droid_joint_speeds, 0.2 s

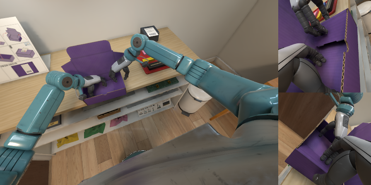R joints 62 24 -51 75 82 -71 -51, 553 -81 59, 1 7 -100, 10 99 7, 36, tips 15 22 124, 21 73 126, 4 72 125. L joints 49 17 -44 85 46 -67 -14, 554 51 17, 1 0 -100, -59 81 -1, 77, tips 15 -1 124, 21 -94 125, 4 -93 125. Torso joints 248. Base. Camera 155 -27 528, 49 -21 -84, -39 -92 0

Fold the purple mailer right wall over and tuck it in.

[-0.04, -0.05, -0.06, -0.06, -0.14, 0.10, 0.07, 0.69, 0.000, 0.018, -0.005, 0.000, -0.017, -0.005, 0.000, -0.011, -0.006, 0.00, 0.00, 0.00, 0.00, 0.00, 0.00, 0.00, 0.18, 0.000, 0.000, 0.000, 0.000, 0.000, 0.000, 0.000, 0.000, 0.000, 0.000, 0.000, 0.000, 0.00]
